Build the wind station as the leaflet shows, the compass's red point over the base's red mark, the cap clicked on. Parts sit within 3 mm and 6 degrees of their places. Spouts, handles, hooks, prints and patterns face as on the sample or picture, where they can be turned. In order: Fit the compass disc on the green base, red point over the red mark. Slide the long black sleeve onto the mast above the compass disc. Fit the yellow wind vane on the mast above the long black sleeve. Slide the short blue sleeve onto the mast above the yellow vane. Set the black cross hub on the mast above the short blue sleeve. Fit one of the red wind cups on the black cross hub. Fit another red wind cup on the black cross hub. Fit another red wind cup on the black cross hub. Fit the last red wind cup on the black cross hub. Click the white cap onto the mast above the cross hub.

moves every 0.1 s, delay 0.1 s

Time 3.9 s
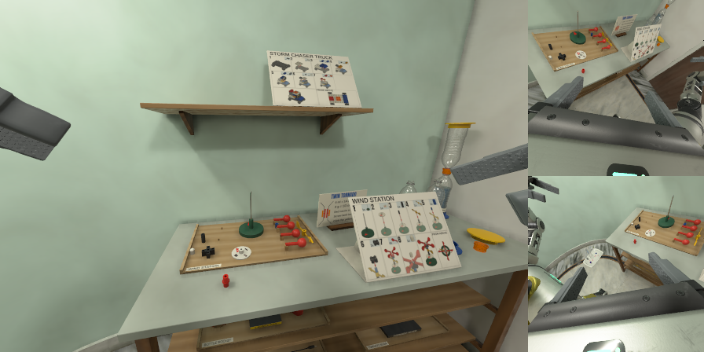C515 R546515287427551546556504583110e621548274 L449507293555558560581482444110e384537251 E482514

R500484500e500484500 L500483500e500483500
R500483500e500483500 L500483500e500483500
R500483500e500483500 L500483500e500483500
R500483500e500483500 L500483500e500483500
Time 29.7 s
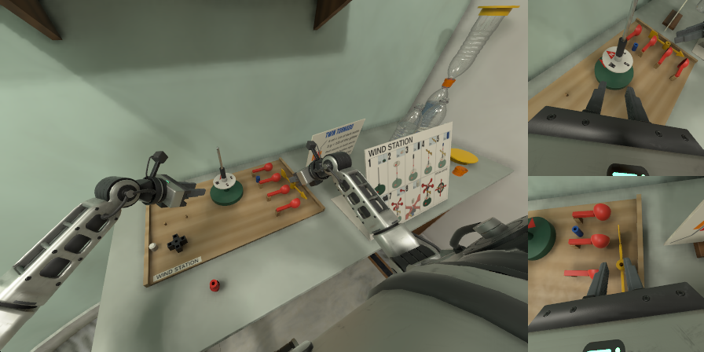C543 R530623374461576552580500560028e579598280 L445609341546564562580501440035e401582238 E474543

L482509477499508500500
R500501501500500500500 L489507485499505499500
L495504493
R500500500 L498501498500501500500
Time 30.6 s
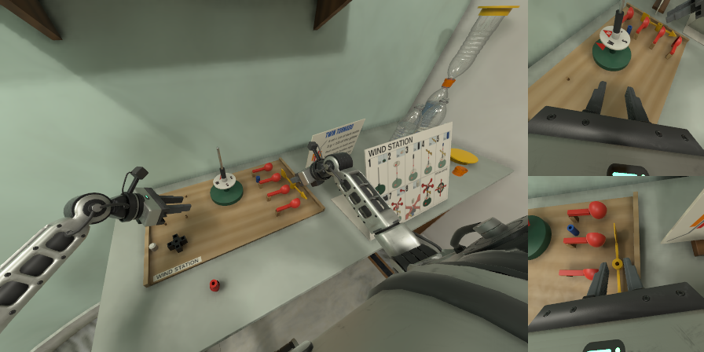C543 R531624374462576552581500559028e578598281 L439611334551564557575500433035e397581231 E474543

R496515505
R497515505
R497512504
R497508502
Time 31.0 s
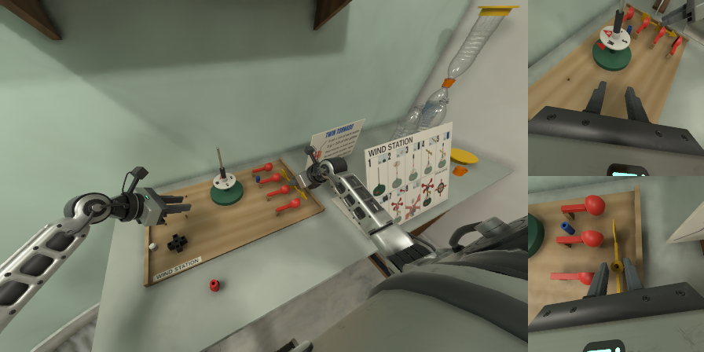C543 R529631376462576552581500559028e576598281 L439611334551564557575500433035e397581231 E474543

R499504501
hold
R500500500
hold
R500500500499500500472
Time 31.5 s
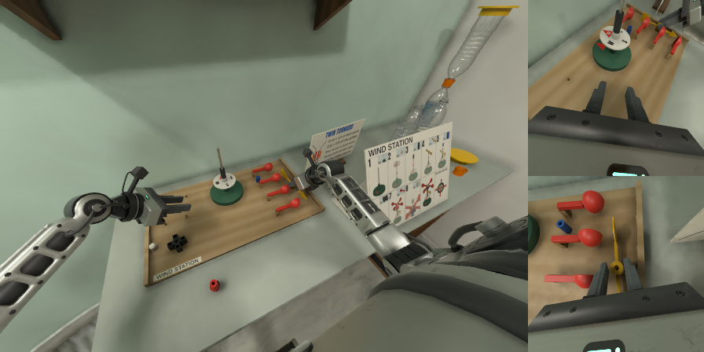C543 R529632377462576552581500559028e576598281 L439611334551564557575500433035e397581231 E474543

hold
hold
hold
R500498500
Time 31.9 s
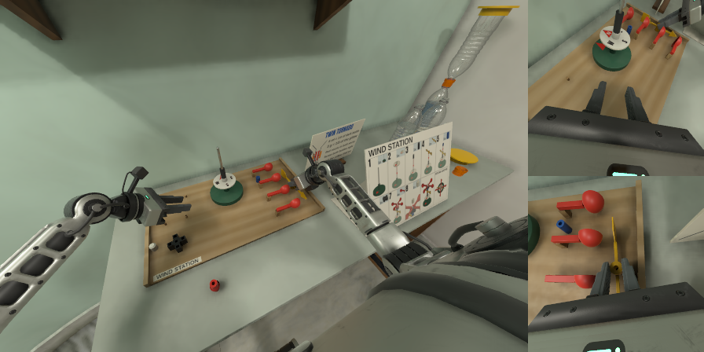C543 R529632377462577551581500559021e576598282 L439611334551564557575500433035e397581231 E474543

R500489500
R499479500501499500500
R491468500500495500500
R482461499500492500500e498493517
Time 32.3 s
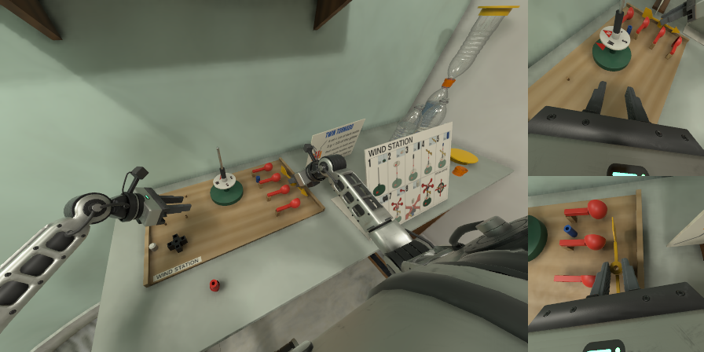C543 R527624377460577550579500562021e577597284 L439611334551564557575500433035e397581232 E474543

R471462498500487500500e492492521
R462467497500483500500
R459468497500482500500
R459468497500481500500
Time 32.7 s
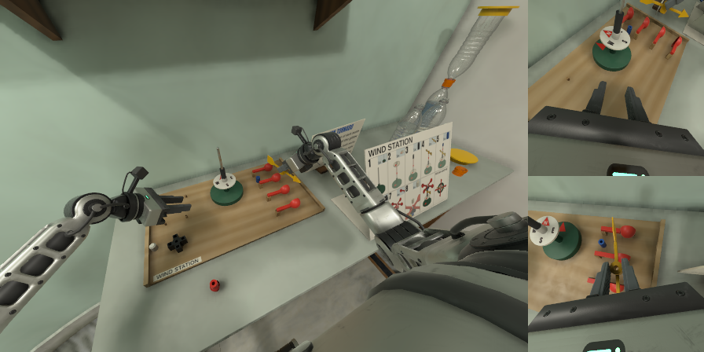C543 R512608376450577540562500578021e572592295 L439611334551564557575500433035e397581231 E474543

R460468497500481500500
R460468496500482501500e475485527
R459468496500482501500e471484526
R459468496500482500500e470480526
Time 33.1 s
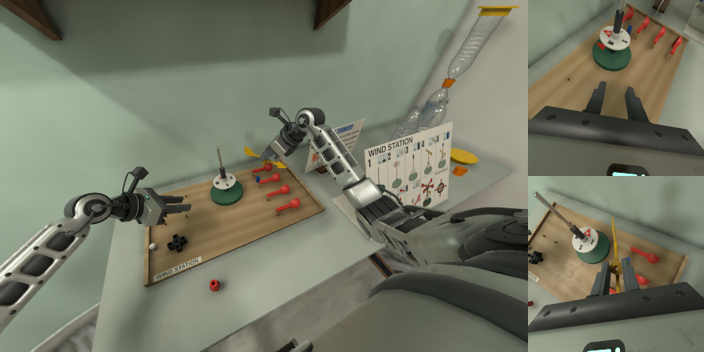C543 R494594374440577524538500593021e562585307 L439612334551564557575500433035e397581231 E474543

R460468497500482500500e469477525
R460469497500482500500
R463471496500483500500
R468474497500485501500
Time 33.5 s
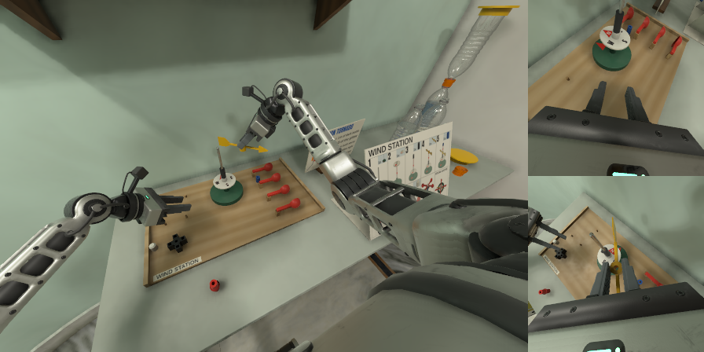C543 R476580372437577507511500599021e548574317 L439611334551564557575500433035e397581231 E474543

R478482498500490501500
R487489499500494500500
R493495499500497500500
R497498500
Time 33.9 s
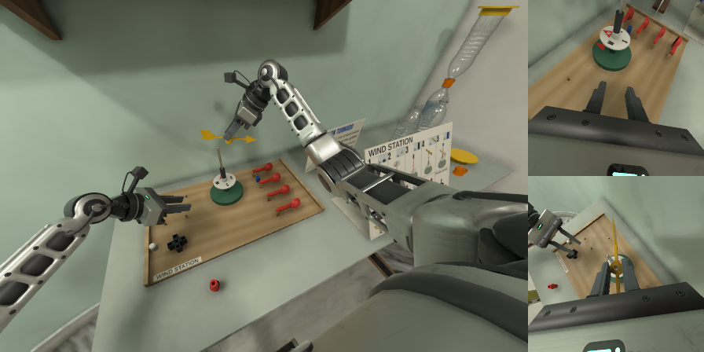C543 R469574372436577500500500600021e542567321 L439611334551564557575500433035e397581231 E474543

hold
hold
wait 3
R493500496
R485501491
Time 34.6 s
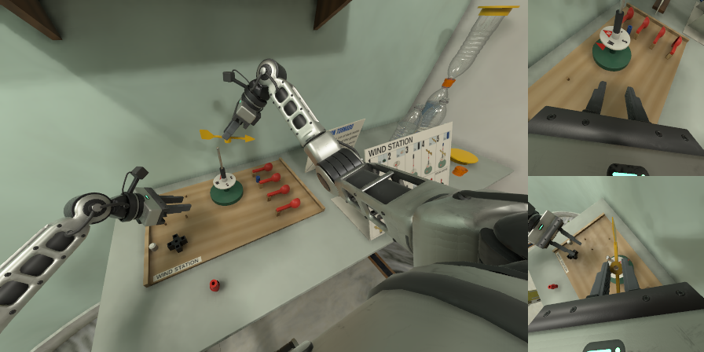C543 R468574371436577500500500600021e541567320 L439611334551564557575500433035e397581231 E474543

R481503489
R482504490
R489505494
R496506498
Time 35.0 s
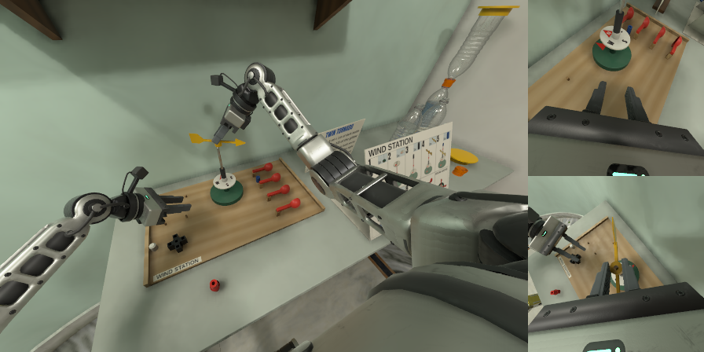C543 R461576367436577500500500600021e538569319 L439611334551564557575500433035e397581231 E474543

R500507499
R500506500e498505497
R500504500
hold
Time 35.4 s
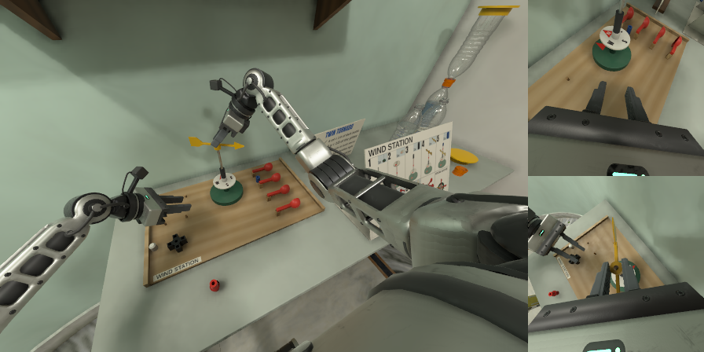C543 R461578367436577500500500600021e537570318 L439611334551564557575500433035e397581231 E474543

hold
R500506500500497500500
R500513500500493500500
R500522499500489500500
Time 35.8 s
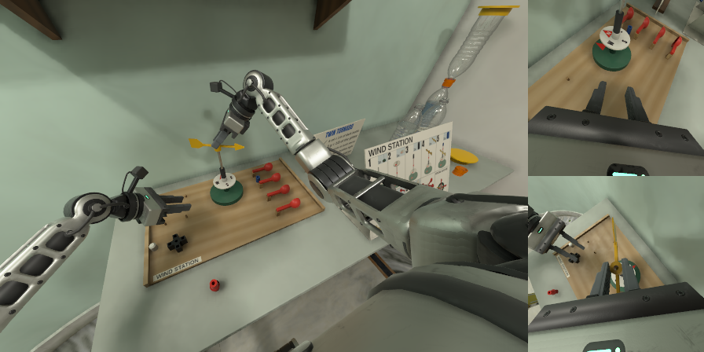C543 R461581367436577497495500600021e537570318 L439611334551564557575500433035e397581231 E474543

R500529499500486500500
R500532499500485500500
R500530499500486500500
R500524499500491500500
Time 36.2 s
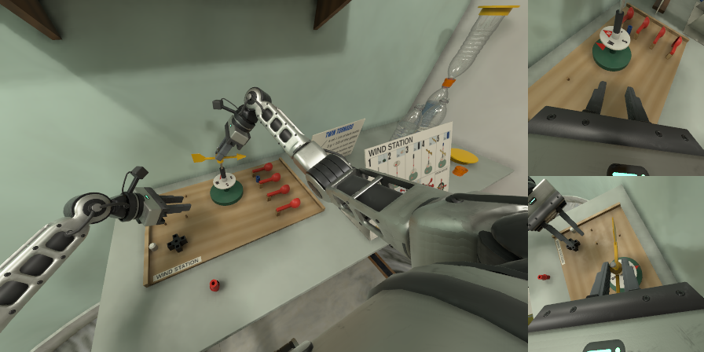C543 R461594367438577483473500596021e535569318 L439611334551564557575500433035e397581231 E474543

R500518500500496500500
R500510500500498500500
R500503500
hold
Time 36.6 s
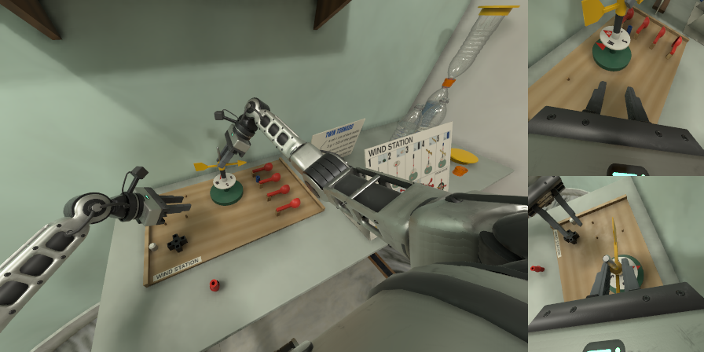C543 R461599367439577480469500595021e534569318 L439611334551564557575500433035e397581231 E474543

hold
R500500500500500500515
hold
hold
hold
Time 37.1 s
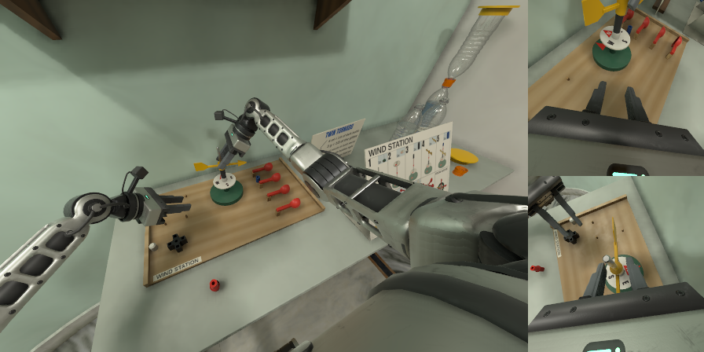C543 R461599367439577480469500595036e534569318 L439611334551564557575500433035e397581231 E474543

R503496501
R509489503
R516481506500502500500
R522475510500504501500e512497504
R520480514500507501500
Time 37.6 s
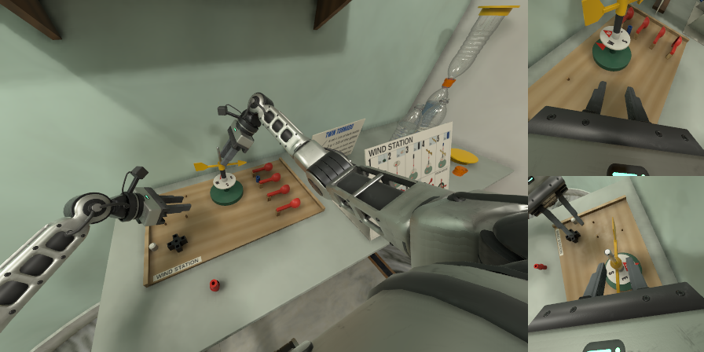C543 R466593368438577481471500596036e538568320 L439611334551564557575500433035e397581231 E474543

R513494517499513502500
R507504519499517502500
R506507519500518502500
R506507518501517503500
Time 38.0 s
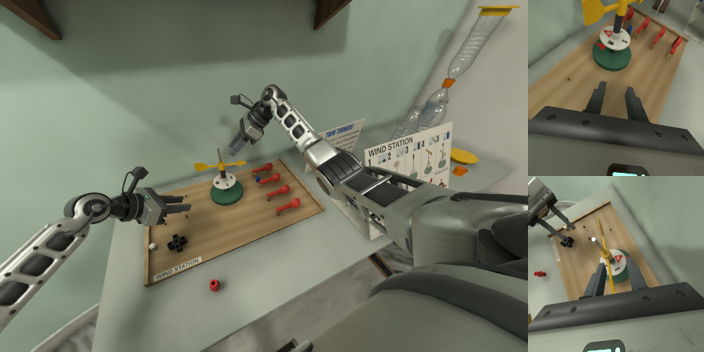C543 R471591376434575494491500600036e543571319 L439611334551564557575500433035e397581231 E474543

R507509517500517503500
R507510515500518502500
R509511513501518502500
R511514510501518502500
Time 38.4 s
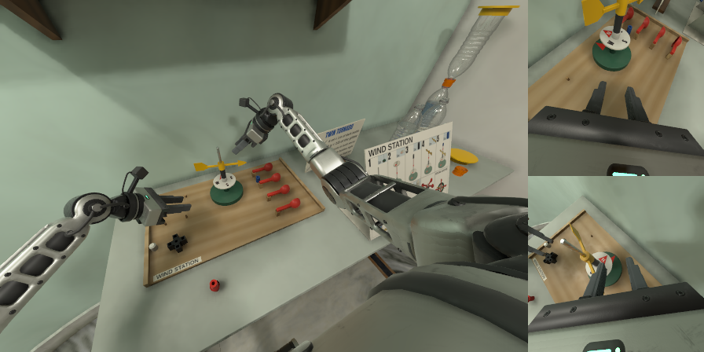C543 R475595383432572513518500598036e547577315 L439611334551564557575500433035e397581231 E474543

R512517507501518502500e509521484
R512519504501517502500
R513521502501517503500
R516523499501518503500
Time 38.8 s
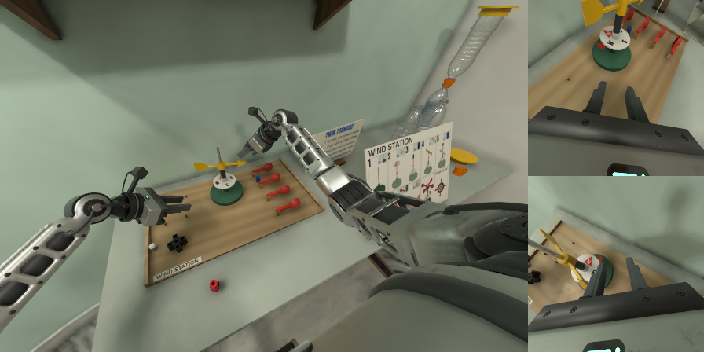C543 R480603386436570532544500590036e552586308 L439611334551564557575500433035e397581231 E474543

R517525496501518502500
R517527495502517501500
R518528494502517502500
R518527493501516502500
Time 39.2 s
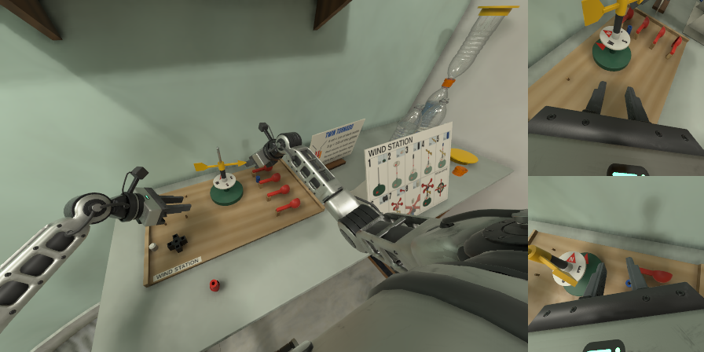C543 R488614384444567550566500575036e557595296 L439611334551564557575500433035e397581231 E474543

R516524493501515501500e499517473
R512519495501512500500
R507513497501507500500
R504506499501504500500
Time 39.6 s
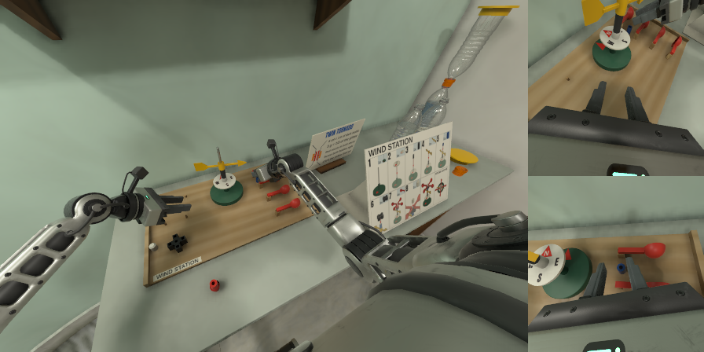C543 R494623382454565561580500560036e557601288 L439611334551564557575500433035e397581231 E474543

R502503499500502500500
R501501500
hold
hold
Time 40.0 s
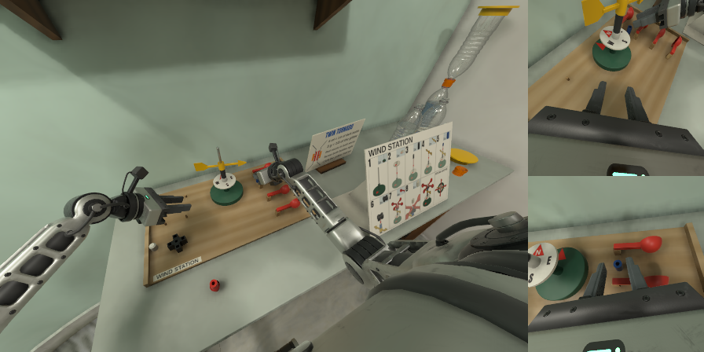C543 R495625382456564563582500558036e557601287 L439611334551564557575500433035e397581231 E474543

hold
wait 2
R497506503
R495513506
R494515507
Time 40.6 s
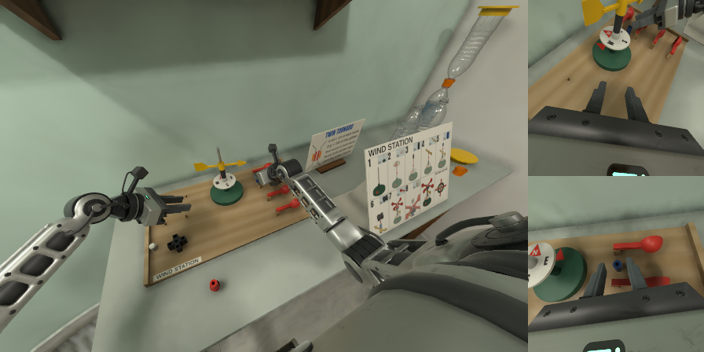C543 R494627383456564562582500558036e555601287 L439611334551564557575500433035e397581231 E474543

R495514507
R496511505
R497508503
R499504502
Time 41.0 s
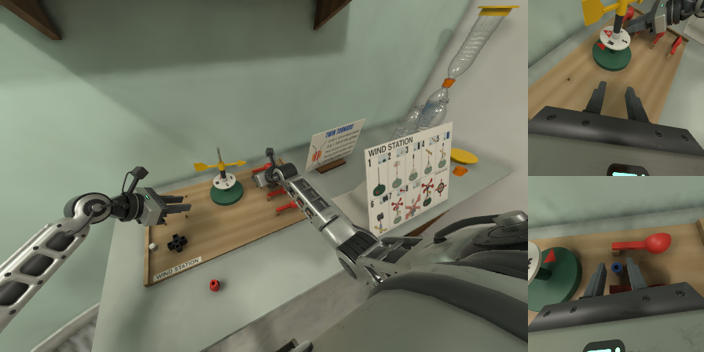C543 R492632385456564562582500558036e553600289 L439611334551564557575500433035e397581231 E474543

hold
R500500500
hold
R500500500500500500464
hold
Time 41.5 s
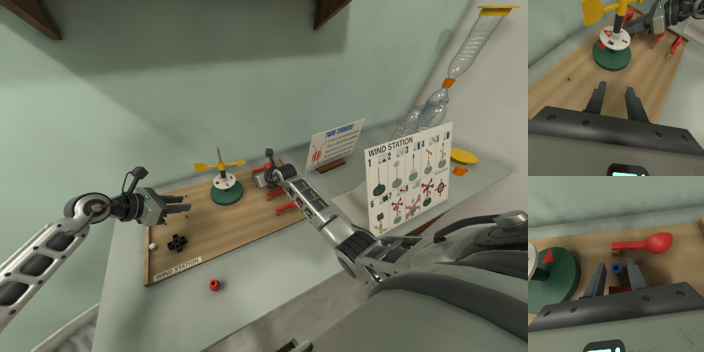C543 R492633386456564562582500558035e553600289 L439611334551564557575500433035e397581231 E474543

hold
hold
R500498500
R500491500
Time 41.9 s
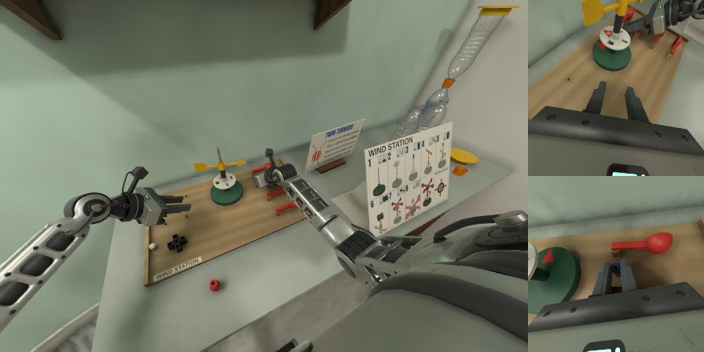C543 R492632386456564562582500558016e553600289 L439611334551564557575500433035e397581231 E474543

R500481500
R499469499
R498459498
R496454496500499500500
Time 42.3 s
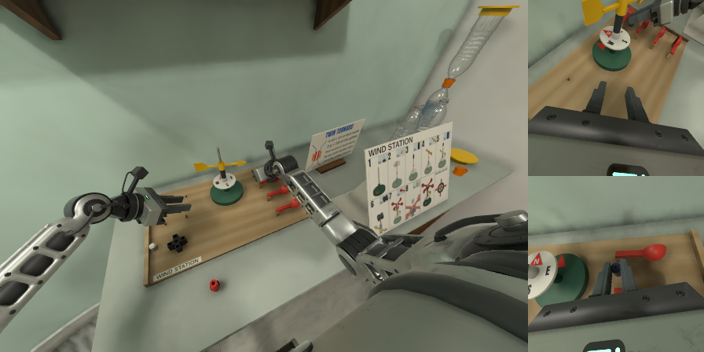C543 R491620385456564563582500558016e554599291 L439611334551564557575500433035e397581231 E474543

R493453494500498500500
R489453490500498500500e492494510
R485454486500497500500e491493511
R481457483500496500500e498489517
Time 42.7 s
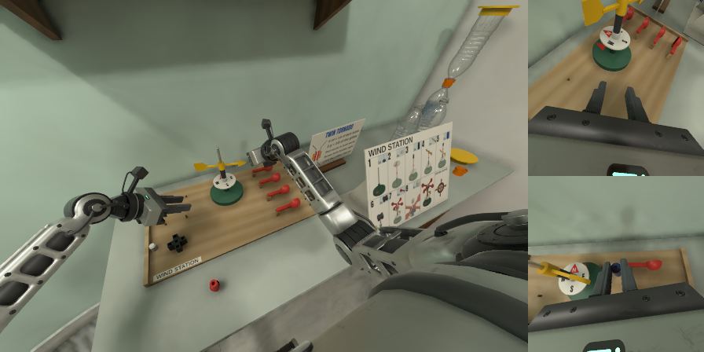C543 R487599381454564561580500561016e551596296 L439611334551564557575500433035e397581231 E474543

R478461480500495500500e500487519
R476463477500494500500e500485519
R474466475499494500500e494486516
R476472477499495500500e491488513
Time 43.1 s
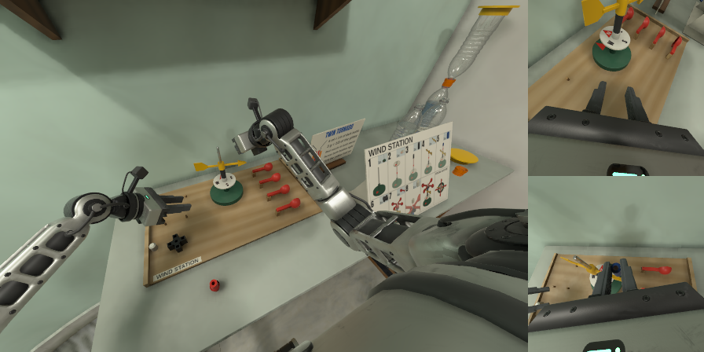C543 R477582371449564557575500567016e550590304 L439611334551564557575500433035e397581231 E474543

R478478480500495501500e495488513
R485485486500496500500e498491510
R492492492500498500500
R496496496
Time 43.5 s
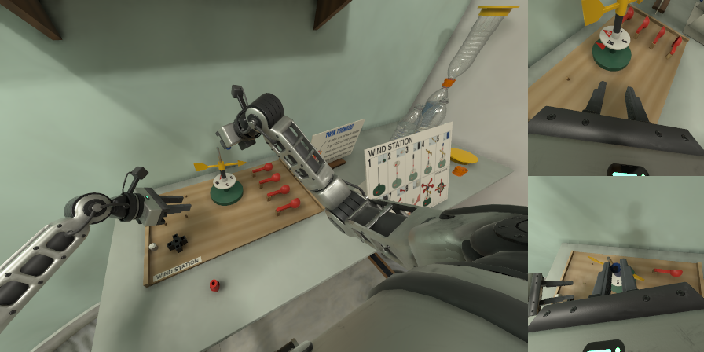C543 R470575364446564554571500570016e548586308 L439611334551564557575500433035e397581231 E474543

R498498498500499500500
hold
hold
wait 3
R492501505
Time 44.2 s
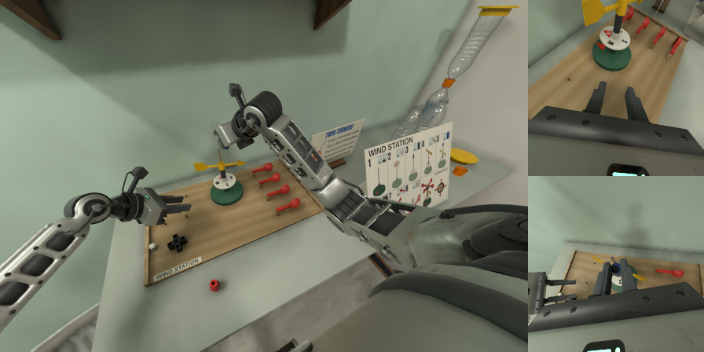C543 R469575364446564554570500571016e548586308 L439611334551564557575500433035e397581231 E474543

R484502509
R481503511e490492507
R483503510e495489509
R490504507e499493506
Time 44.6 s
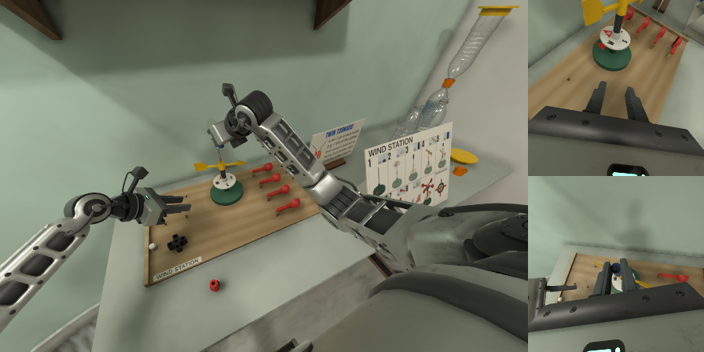C543 R463576367446565554570500571016e544582311 L439611334551564557575500433035e397581231 E474543

R496506502
R499507500
R500506500
hold
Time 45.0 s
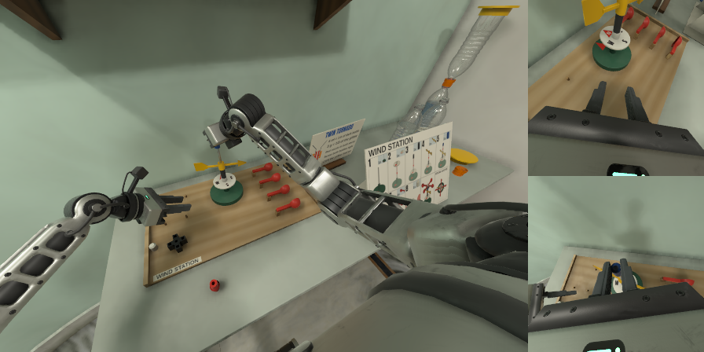C543 R461578369445564554570500571016e544583311 L439611334551564557575500433035e397581232 E474543

hold
R500500500
hold
R500501500
R500509500
R500518500
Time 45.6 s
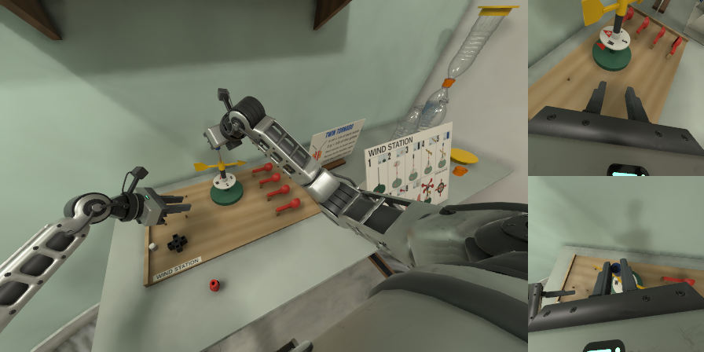C543 R461579368446564554570500571016e545584310 L439611334551564557575500433035e397581231 E474543

R500526500
R500529500
R500524500
R500515500
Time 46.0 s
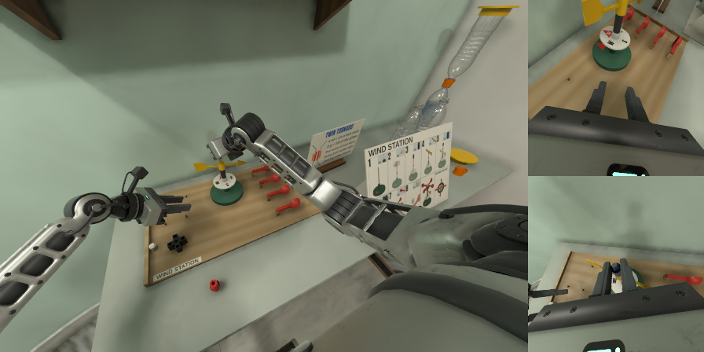C543 R461591368446564554570500571016e547588306 L439611334551564557575500433035e397581231 E474543

R500507500
hold
hold
hold
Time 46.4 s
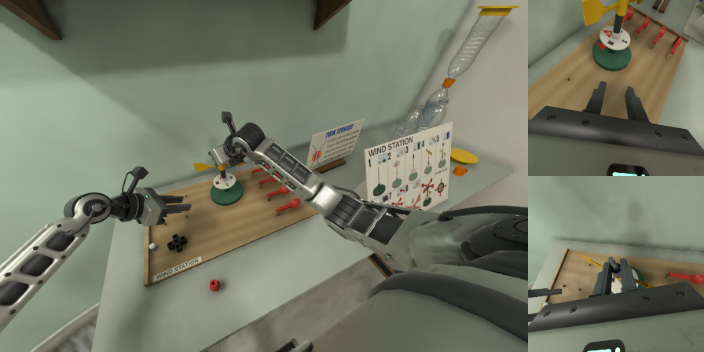C543 R461593368446564554570500571016e547588306 L439611334551564557575500433035e397581231 E474543

R500500500500500500519 L500500500500500500535
hold
hold
hold
R503497497 L499502497500501501500
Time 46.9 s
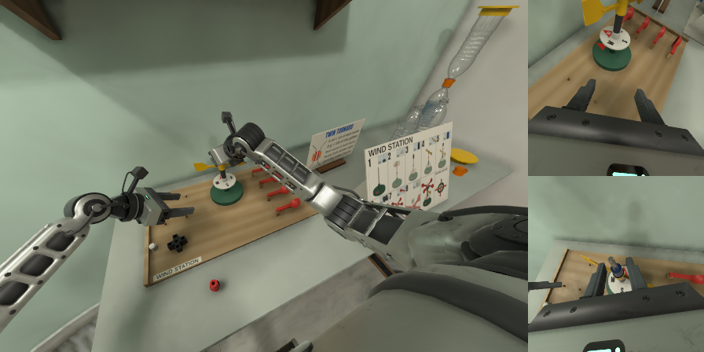C543 R461593368446564554570500571035e547588306 L439611334551564557575500433070e397581231 E474543

R507491493 L496507491499503502500
R515487489 L493513482497507503500
R524484485 L490518474495510504500
R533491488 L488521469495512505500
